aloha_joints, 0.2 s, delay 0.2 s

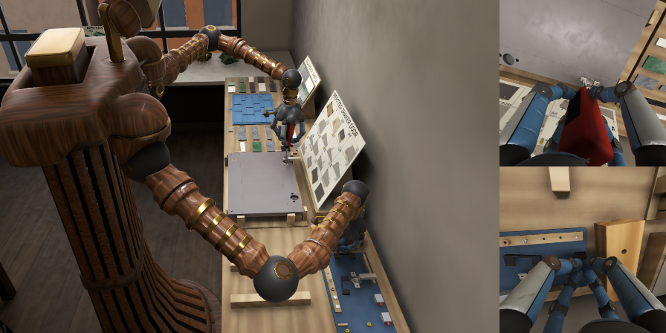R joints 53 65 -90 97 71 -85 10, 695 -230 71, 3 17 -99, 83 55 12, 8, tips 0 -14 177, 12 -1 177, 1 13 177, -11 0 177. L joints 57 98 -103 107 95 -75 11, 656 313 203, -1 -1 -100, -80 61 0, 35, tips 0 30 177, 29 -3 176, 0 -25 175, -26 0 176. Torso joints 401. Base. Camera 181 -1121 1097, 17 80 -57, 98 -21 -1
[0.986, 1.714, -1.804, 1.865, 1.655, -1.304, 0.198, 0.18, 0.000, 0.030, 0.177, 0.029, -0.003, 0.176, 0.000, -0.025, 0.175, -0.026, 0.000, 0.176, 0.920, 1.134, -1.576, 1.699, 1.235, -1.481, 0.175, 0.04, 0.000, -0.014, 0.177, 0.012, -0.001, 0.177, 0.001, 0.013, 0.177, -0.011, 0.000, 0.177, 0.401, 0.000, 0.000, 0.000]

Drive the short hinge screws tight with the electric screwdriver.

[0.986, 1.727, -1.810, 1.864, 1.669, -1.294, 0.292, 0.11, 0.000, 0.006, 0.164, -0.006, 0.000, 0.155, 0.000, 0.006, 0.155, 0.007, 0.000, 0.155, 0.920, 1.135, -1.575, 1.700, 1.236, -1.482, 0.176, 0.02, 0.000, -0.012, 0.176, 0.010, 0.001, 0.176, 0.002, 0.011, 0.176, -0.010, -0.001, 0.176, 0.400, 0.000, 0.000, 0.000]
